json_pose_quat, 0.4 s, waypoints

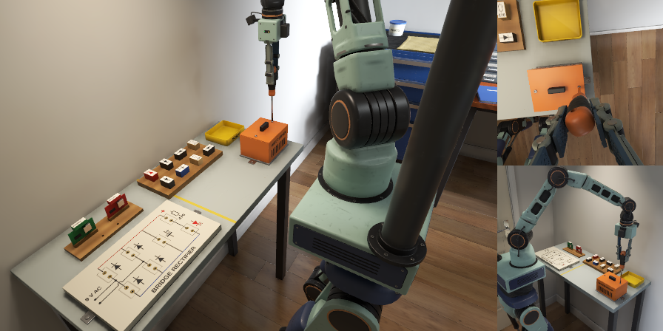R 425 -365 267, 1 -2 -100, 17 -98 2, 33. Base. Camera -75 551 655, 45 -67 -59, -85 -53 -4
{"arm": {"position": [0.425, -0.365, 0.267], "rotation": [0.010, 0.996, 0.086, 0.002], "gripper": 0.033}, "base": [0.000, 0.000, 0.000]}

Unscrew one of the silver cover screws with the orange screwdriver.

{"arm": {"position": [0.424, -0.366, 0.264], "rotation": [0.016, 0.870, 0.492, 0.001], "gripper": 0.024}}
